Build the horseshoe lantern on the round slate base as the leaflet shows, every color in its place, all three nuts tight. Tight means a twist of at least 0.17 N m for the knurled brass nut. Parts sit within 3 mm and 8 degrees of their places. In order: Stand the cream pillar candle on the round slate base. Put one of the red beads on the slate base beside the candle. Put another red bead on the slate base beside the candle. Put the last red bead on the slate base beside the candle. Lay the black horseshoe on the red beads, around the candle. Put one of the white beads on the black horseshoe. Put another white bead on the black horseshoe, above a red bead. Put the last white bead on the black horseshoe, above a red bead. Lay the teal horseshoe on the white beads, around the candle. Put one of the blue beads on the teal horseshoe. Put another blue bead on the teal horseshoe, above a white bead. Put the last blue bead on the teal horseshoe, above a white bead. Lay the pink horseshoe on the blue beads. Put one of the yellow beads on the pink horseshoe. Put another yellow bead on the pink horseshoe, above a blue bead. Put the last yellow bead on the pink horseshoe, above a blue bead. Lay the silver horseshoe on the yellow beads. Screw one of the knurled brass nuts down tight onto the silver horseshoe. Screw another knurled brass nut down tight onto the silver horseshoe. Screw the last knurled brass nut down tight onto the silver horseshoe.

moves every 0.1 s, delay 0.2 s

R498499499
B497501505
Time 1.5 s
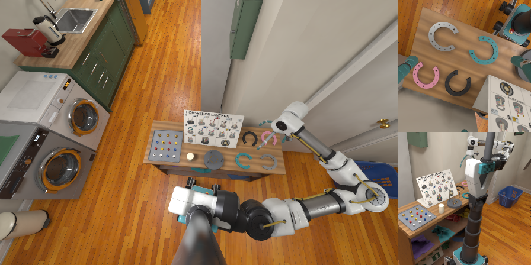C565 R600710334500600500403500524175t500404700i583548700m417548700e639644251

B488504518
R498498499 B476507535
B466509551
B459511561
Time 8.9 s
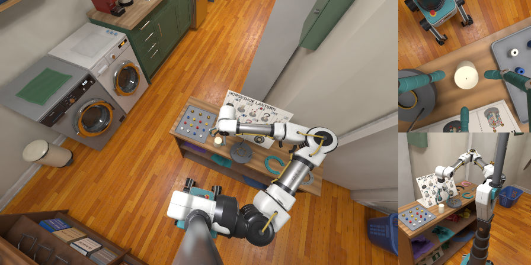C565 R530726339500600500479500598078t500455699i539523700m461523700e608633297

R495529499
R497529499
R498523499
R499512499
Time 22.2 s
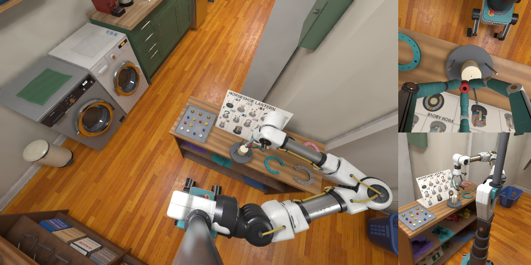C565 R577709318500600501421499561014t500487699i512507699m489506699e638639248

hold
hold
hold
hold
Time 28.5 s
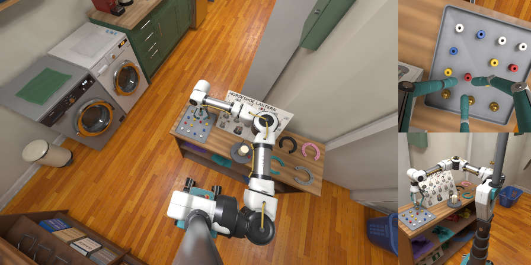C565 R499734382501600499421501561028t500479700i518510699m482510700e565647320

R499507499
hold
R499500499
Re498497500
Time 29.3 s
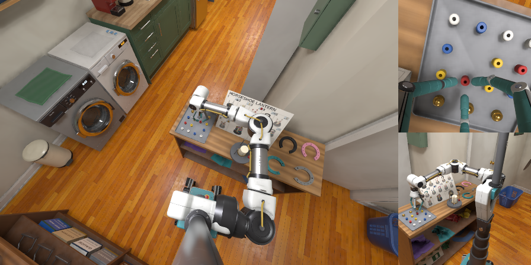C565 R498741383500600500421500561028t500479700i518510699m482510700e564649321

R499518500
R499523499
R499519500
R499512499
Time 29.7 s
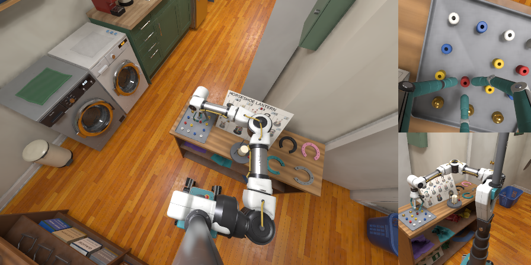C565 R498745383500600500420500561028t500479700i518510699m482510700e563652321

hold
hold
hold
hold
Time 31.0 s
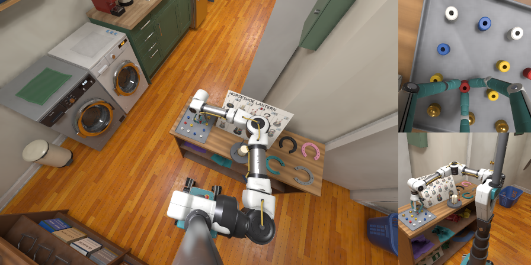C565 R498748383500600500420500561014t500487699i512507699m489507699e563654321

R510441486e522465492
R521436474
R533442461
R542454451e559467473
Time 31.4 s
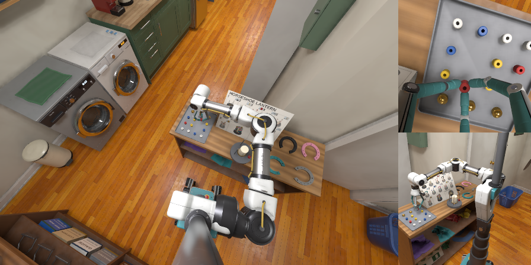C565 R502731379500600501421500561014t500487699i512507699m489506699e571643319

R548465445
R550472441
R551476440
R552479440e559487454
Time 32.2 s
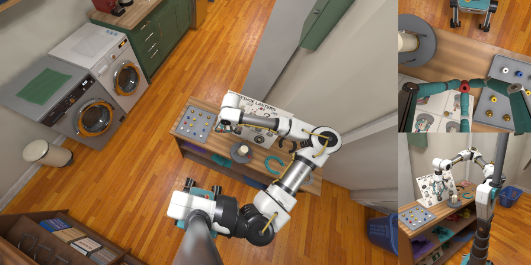C565 R536711341500600501420499561014t500487699i512507699m489506699e613629291

R547499446
R536505457
R523510471
R511511485
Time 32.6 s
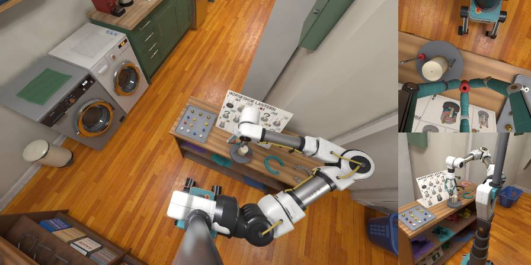C565 R553710323500600501420499561014t500487699i512507699m489506699e628631271

R503507494
R500502498
hold
hold
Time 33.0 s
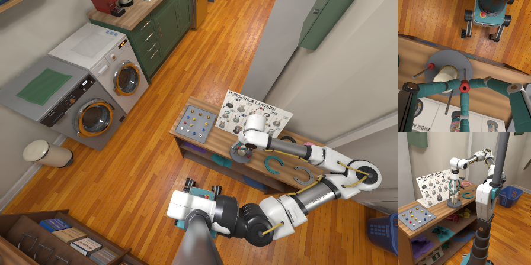C565 R556713319500600500421500561014t500487699i512507699m489506699e630633267

R498501499
R498503500
R498505500
R498506500
R498506499
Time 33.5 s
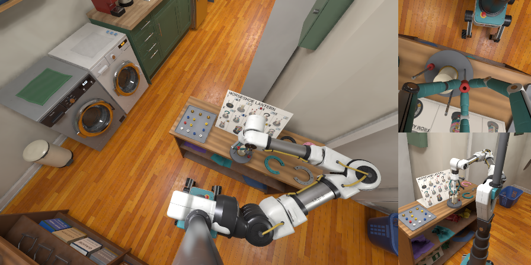C565 R556714319500600500420500561014t500487699i512507699m489506699e630634267

R498504499
hold
hold
R499499499
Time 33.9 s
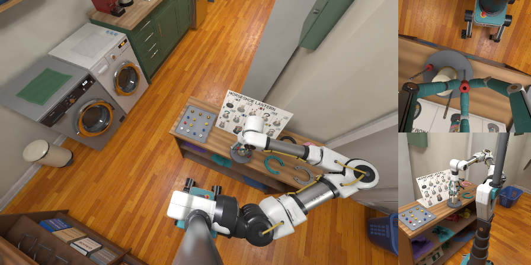C565 R556716319500600500420500561014t500487699i512507699m489506699e630635268

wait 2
R499501499
R499503500
R499509500
R499514500i491496497m507495498
R499523499
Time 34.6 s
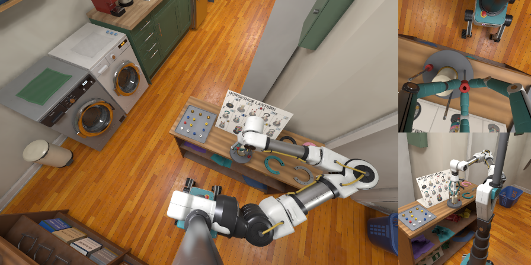C565 R556717319500600500421500561014t500487699i512507699m489506699e630636268

R499530499
R499536499i492494497m509494497e503517501
R499537500
R499538500501499500500
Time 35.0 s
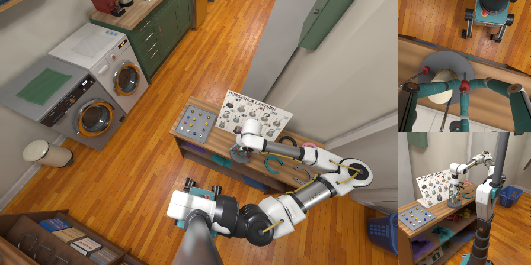C565 R556727319500600500421500561014t500487699i511508699m488506700e631641269

R499538499
R499531499
R499520499
R499509499
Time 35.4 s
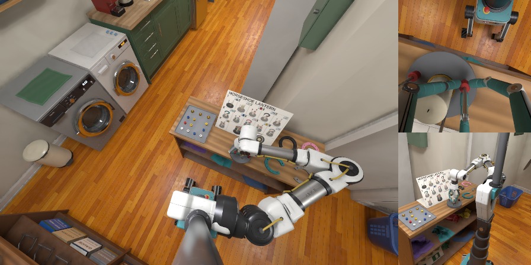C565 R556740319500600500420500560014t500487699i512507699m489506700e631647271

R498503499
hold
hold
hold
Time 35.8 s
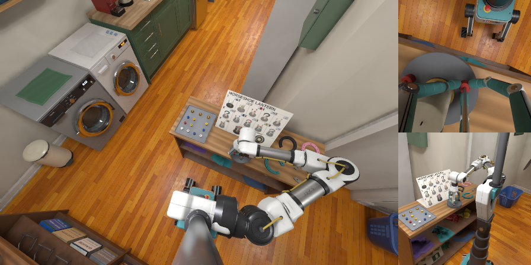C565 R556743319500600501420500560014t500487699i512507699m489506700e631649271

Rt500504499i494497498m506497498
R499499500t500501500i499499500m501499500
Rt500499500i501500500m499500500
Rt500499500i501501500m499501500
R499499499t500498500i502501500m498501500
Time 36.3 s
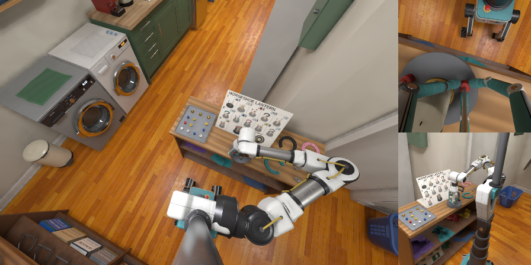C565 R556743319500600501420500560016t500486700i513508699m488507700e631649271

Rt500498500i502501500m498501500
Rt500496500i504502500m495503500
Rt500496500
hold
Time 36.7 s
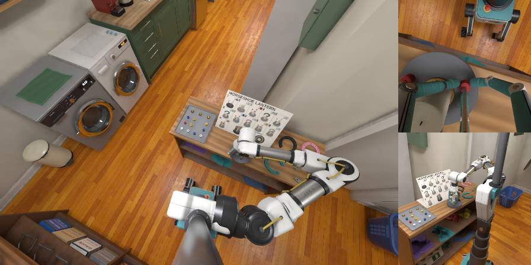C565 R556743319500600501420500560022t500483699i515509699m485509700e631649271

hold
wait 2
R499495499
R499481499
R498464499
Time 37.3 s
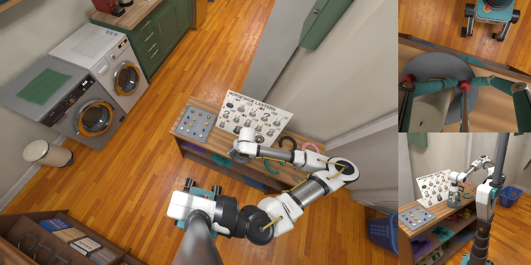C565 R556743319500600501420500560028t500480700i517510699m482510700e631649271

R498444499e501471490
R498430500e500462488
R496422501
R489425505
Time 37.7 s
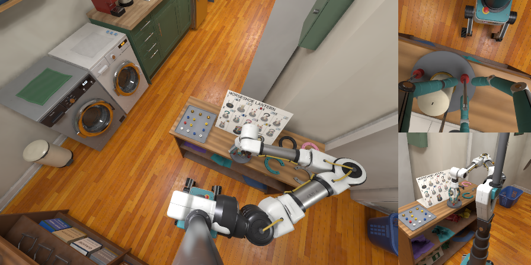C565 R556727320500600501420499560028t500480700i518510699m482510700e631641269

R473438516
R457455528e468467538
R443475538
R437491543
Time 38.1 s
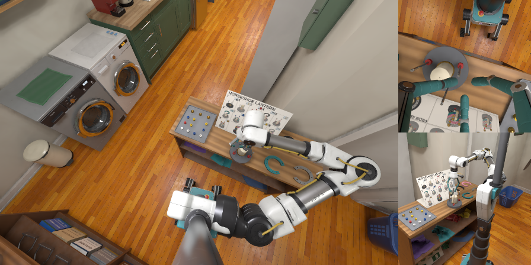C565 R548704325500600501420499560028t500480700i518510699m482510700e624628275

R435503545
R435509545e446501554
R435512544e444504549
R436514543e442508545
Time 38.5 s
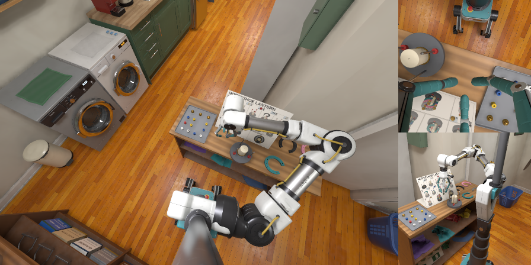C565 R527703340501600500420501560028t500480700i518510699m482510700e606624295

R436517543e442511540
R437518544e439515537
R437519544e437518533
R437519543e433519529
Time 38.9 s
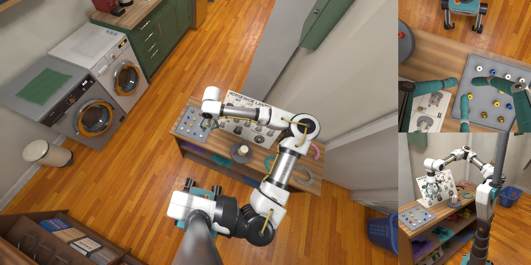C565 R505709355501600499420501560028t500480700i518510699m482510700e584626310

R438520543e431520524
R439524542
R443533540
R451542534
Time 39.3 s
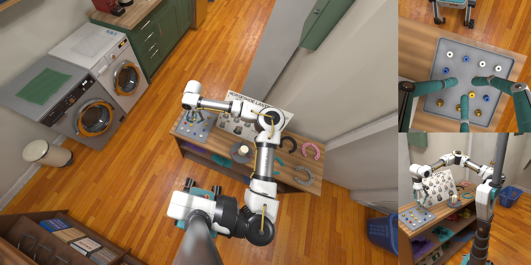C565 R484716370501600499420501560028t500480700i518510699m482510700e559633319

R464550525
R478550515e468533503
R490543507
R497530502
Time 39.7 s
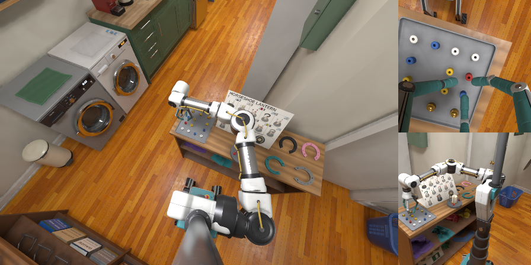C565 R470733380501600499420501560028t500480700i518510699m482510700e541647322

R500516500
hold
hold
hold
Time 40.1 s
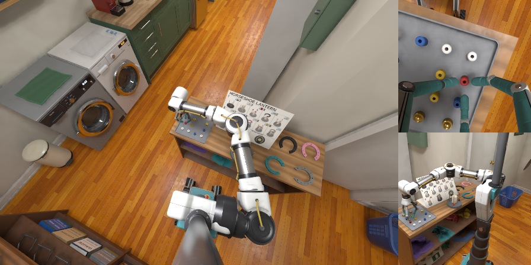C565 R469741381500600500420500560028t500480700i518510699m482510700e539651322

hold
hold
R501499499
hold
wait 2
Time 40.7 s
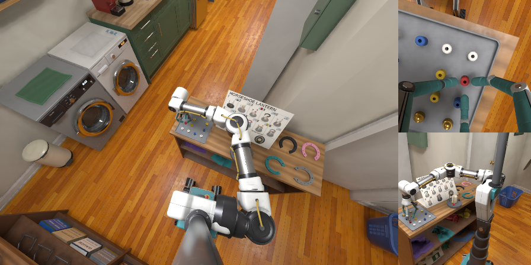C565 R470741381500600501420500560028t500480700i518510699m482510700e539651322

R500509499
R500518499
R500523499
R499519500
R499511499
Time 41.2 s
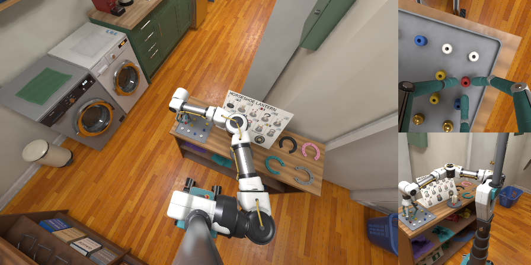C565 R470745381500600500420500560028t500480700i518510699m482510700e539654322

hold
hold
hold
Rt500503500i498499500m504498499
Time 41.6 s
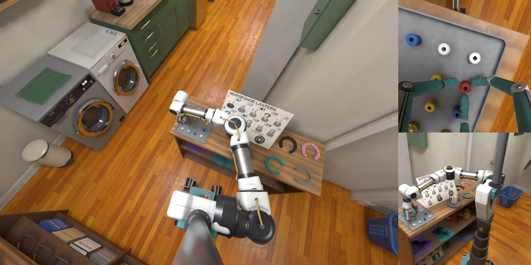C565 R470749381500600501420500560028t500480700i518510699m482510700e539656322

Rt500505500i496497500m505497499
Rt500505500m505497500
Rt500505500i496498500m504498500
Rt500503499i497498499m503499499
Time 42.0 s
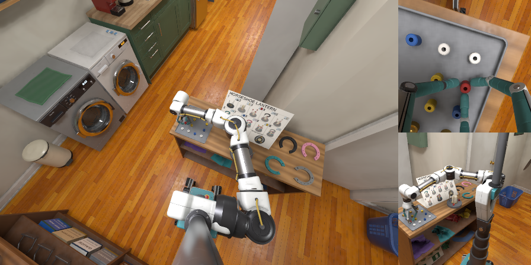C565 R470749381500600501420500560019t500484700i514508699m486508699e539656322

Rt500507498i491495497m508495497
R500497499m508495497
R500485499t500506498m508495497
R501469498e503481500
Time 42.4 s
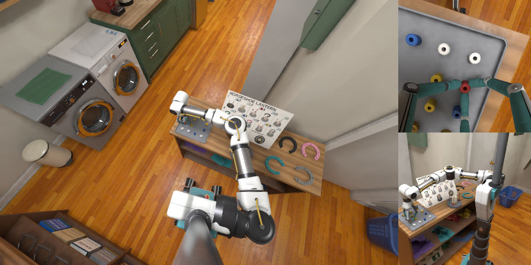C565 R470749381500600501420500560014t500487699i512507699m488507699e539656322

R509451495e515468499
R520440489
R537442482i492496497
R551452475e561465492
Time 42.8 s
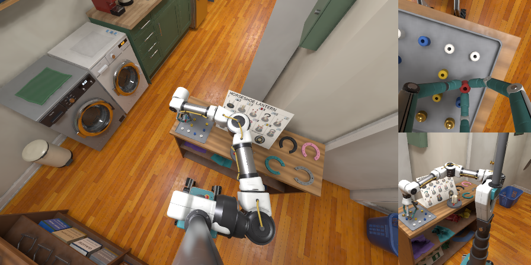C565 R473735379500600501420500560014t500488699i512507699m488507699e544646322

R561465470e569470487
R566474468
R568480467
R568482467
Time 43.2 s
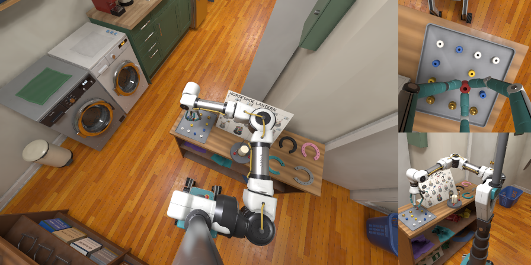C565 R492721371500600502420499560014t500488699i512507699m488507699e568635318

R568483467e565486469
R567484466
R567484466
R567485466
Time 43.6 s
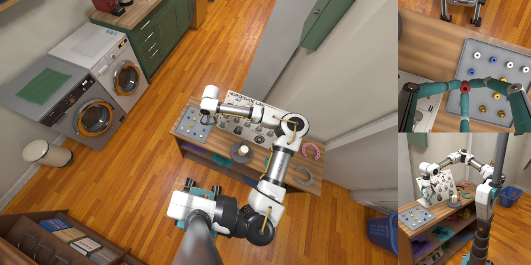C565 R516715360500600502420499560014t500488699i512507699m488507699e592630307

R568486467e556497453
R568489467e553498449
R568491467
R567495467
